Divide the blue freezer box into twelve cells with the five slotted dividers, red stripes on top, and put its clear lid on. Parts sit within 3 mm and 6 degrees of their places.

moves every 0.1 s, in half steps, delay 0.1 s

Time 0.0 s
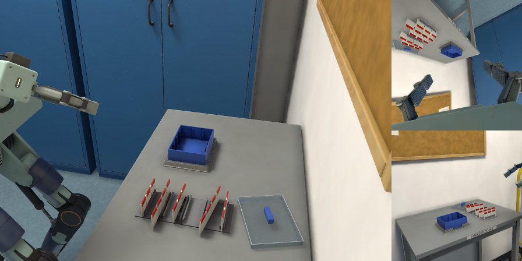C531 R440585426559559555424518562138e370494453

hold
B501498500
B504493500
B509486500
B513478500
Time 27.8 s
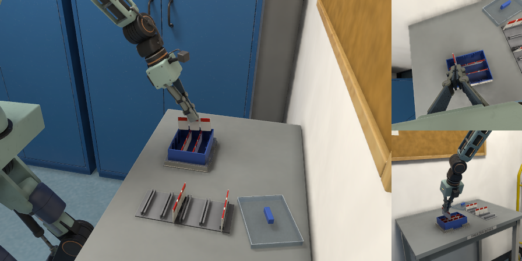C531 R503620480551585490480501402001e406500466

R499510498
R497508499
R497506502501500502500
R498508501501500506500
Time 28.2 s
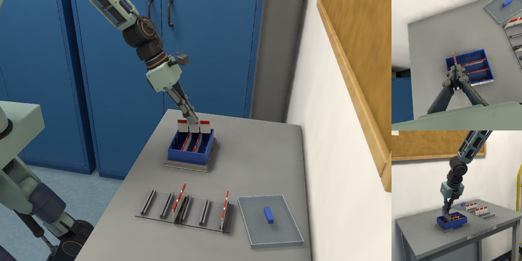C531 R502623480551585490480501402001e407501467

R502508499501500511500
R503510498501500511500
R504510500502500508500
R503512501501500506500
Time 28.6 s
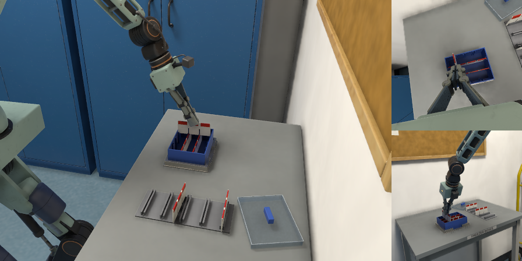C531 R503624480546589491480500402001e411502464

R503510501
R502510499
R502510499
R500510500
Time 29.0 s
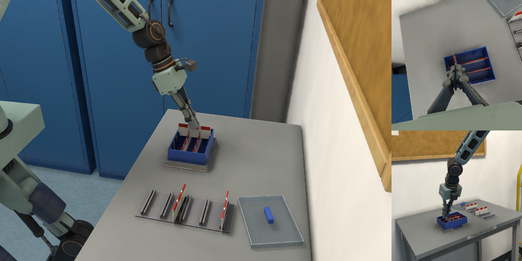C531 R504627480544590491480500402001e413503463

R500508500
R500510500
R500510500
R500510500
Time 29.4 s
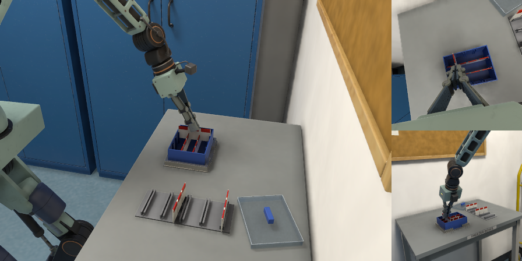C531 R504628480544589492480500402001e414504464

R500510500
R500510500
R500510500
R500510500
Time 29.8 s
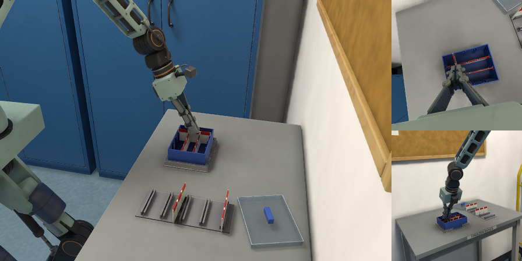C531 R504631480544589492480500402001e415505466

R500510500
R500510500
R500510500
R500506500
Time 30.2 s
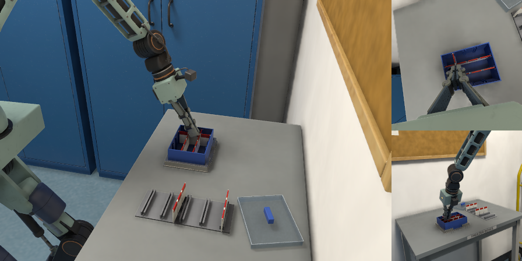C531 R504633480544590491480500402001e416506467

hold
hold
R500502500500500500517
hold
hold
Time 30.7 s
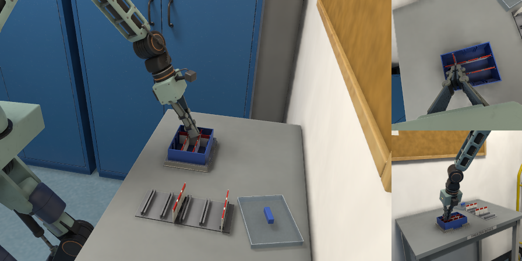C531 R503634480543590492480500402006e417506467

hold
R500494500500498500500
R502476499
R501462493500494500500
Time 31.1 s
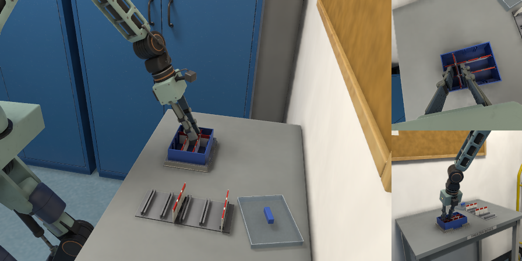C531 R503634480544590492481500402023e417506467

R497456483500486500500
R497460470500478500500
R495476455500470500500
R495494443500464500500
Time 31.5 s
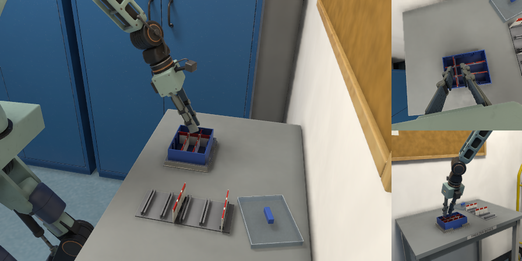C531 R503625477545589496491500400023e412501458

R494502441500464500500
R494500441500464500500
R494500441501464502500
R495502438501464502500
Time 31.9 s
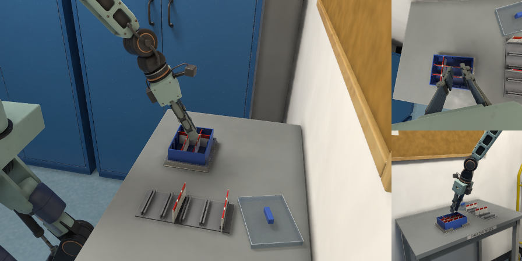C531 R502624464545589508518500402023e411499440

R495502438500464500500
R493500439500464500500
R495500438500464500500
R497500437502464499500
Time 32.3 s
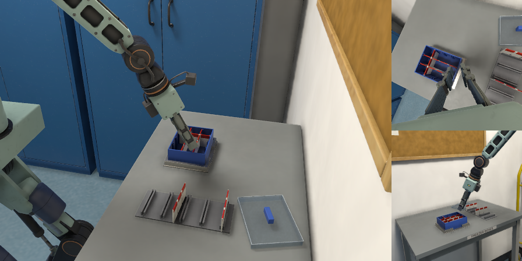C531 R501624451540589519544500410023e409503417

R495500438502464499500
R493500439500466500500
R492502438500464500500
R493502439500464500500
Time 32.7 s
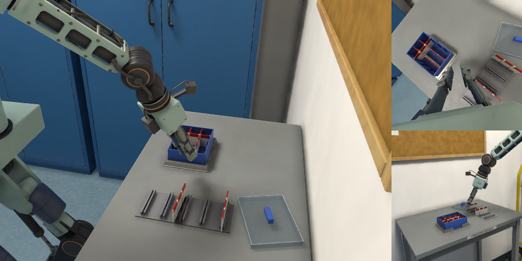C531 R500623437534589530566500425023e405513395

R494502441500464500500
R494500441500464500500
R494500441500464500500
R493504442500466500500
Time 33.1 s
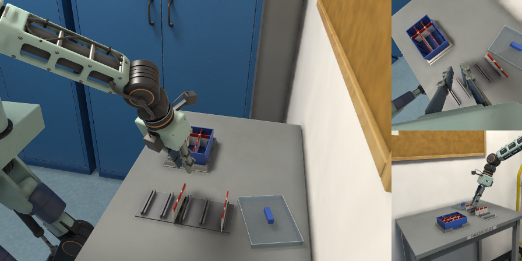C531 R499623424525589538584499446023e403525380

R496510447500466500500
R495516455500470500500
R497522470500478500500
R498520485498486501500
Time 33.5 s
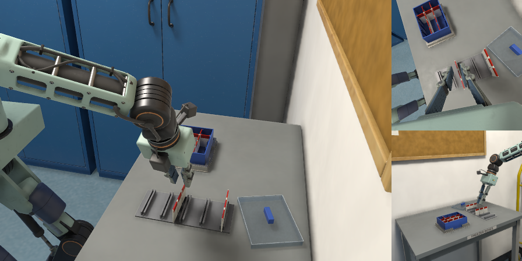C531 R498625412515589544595499469023e404535373

R500512496
hold
R498500501500500500500
hold
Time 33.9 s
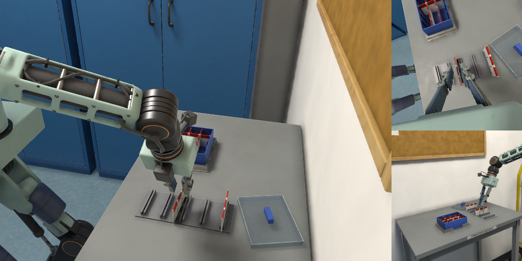C531 R497628410512589544597500475023e406538372

hold
R501512502
R500524500
R500530500
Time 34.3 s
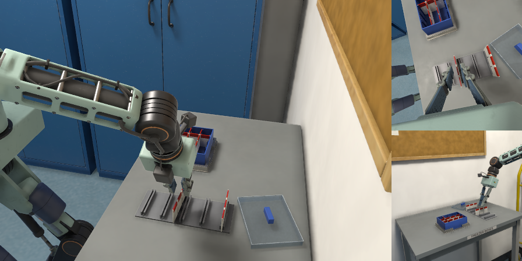C531 R497629410512589544597500475023e406539372

R500526500
R500516500
hold
hold
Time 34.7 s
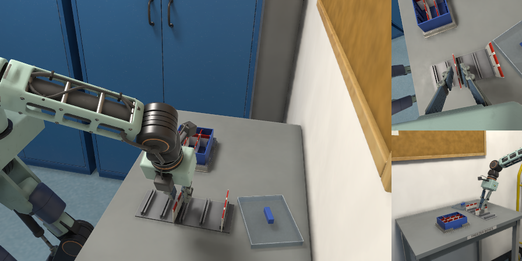C531 R497634410512589544597500475023e407541371

R500500500499500498477
hold
R499500498500500500500
hold
R500500500
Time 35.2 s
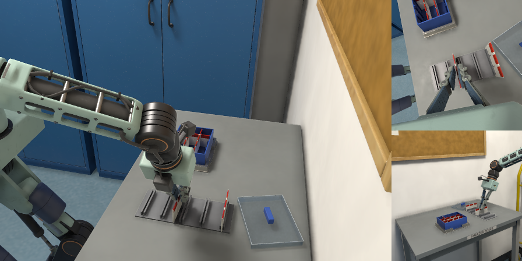C531 R497634410512589544597499475005e406541371

hold
hold
hold
R500496500
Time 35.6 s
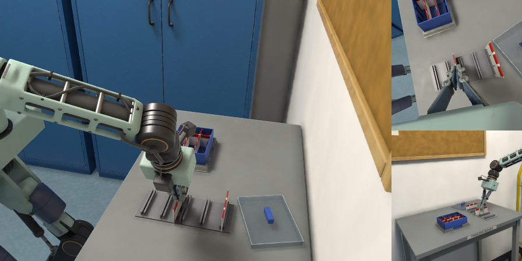C531 R497634410512589544597499475001e407541371

R500478500
R500458500500502500500
R501442506500508500500
R502434515500516500500
